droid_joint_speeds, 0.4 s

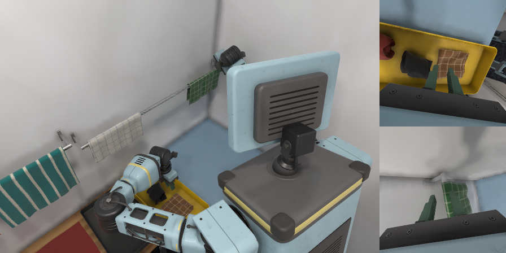R joints 101 8 -25 62 4 -97 -87, 736 -259 466, 69 -28 -66, -72 -22 -66, 33. L joints 100 46 -96 105 92 -80 -17, 431 202 117, -17 -10 -98, -95 -25 19, 22. Torso joints 464. Base. Camera -122 456 1099, 60 -39 -70, -52 -85 2

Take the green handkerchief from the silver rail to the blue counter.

[0.00, 0.00, 0.00, 0.00, 0.00, 0.00, 0.00, 0.70, 0.16, -0.04, 0.10, 0.26, -0.21, -0.01, 0.32, 0.77, 0.000, 0.000, 0.000, 0.000]
